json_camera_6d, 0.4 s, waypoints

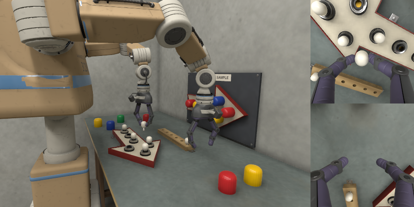R 173 145 693, 0 99 16, -94 5 -33, 53, tips 0 -35 146, 0 35 147. L -54 92 889, 0 99 16, -79 -10 60, 20, tips 0 18 146, 0 -19 146. Base. Camera 351, 0 -99 -16
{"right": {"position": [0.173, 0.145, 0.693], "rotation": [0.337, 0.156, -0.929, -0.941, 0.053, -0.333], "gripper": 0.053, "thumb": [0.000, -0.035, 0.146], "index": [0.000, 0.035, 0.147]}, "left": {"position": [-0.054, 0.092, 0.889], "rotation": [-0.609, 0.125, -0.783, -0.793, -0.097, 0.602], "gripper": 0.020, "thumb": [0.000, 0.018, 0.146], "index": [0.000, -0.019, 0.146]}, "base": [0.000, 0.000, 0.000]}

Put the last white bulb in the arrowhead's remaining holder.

{"right": {"position": [0.173, 0.144, 0.694], "rotation": [0.337, 0.154, -0.929, -0.941, 0.053, -0.333], "gripper": 0.054, "thumb": [0.000, -0.036, 0.146], "index": [0.000, 0.035, 0.147]}, "left": {"position": [-0.054, 0.092, 0.889], "rotation": [-0.609, 0.124, -0.783, -0.793, -0.097, 0.602], "gripper": 0.006, "thumb": [0.000, 0.007, 0.142], "index": [0.000, -0.003, 0.140]}, "base": [-0.001, -0.013, 0.196]}
